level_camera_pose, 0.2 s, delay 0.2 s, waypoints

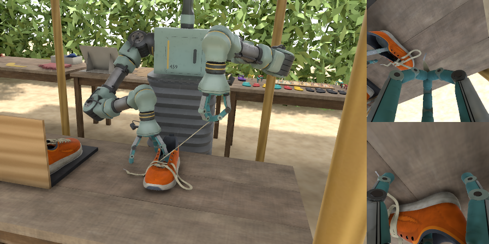R -102 509 1076, 13 99 -10, 92 -9 37, 142, tips 0 -82 146, 71 41 147, -71 41 146. L 100 287 884, 0 100 0, 98 0 -22, 0, tips 0 6 135, 6 -5 135, -6 -4 134. Base. Camera 535, 1 32 95, 100 -5 0
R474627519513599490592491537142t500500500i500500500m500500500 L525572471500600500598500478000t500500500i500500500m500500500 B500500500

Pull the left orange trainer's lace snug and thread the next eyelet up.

R474628519512599491593492537133t500499500m505495502 L540547464500600501600500504000t500493495i491507493m507505495
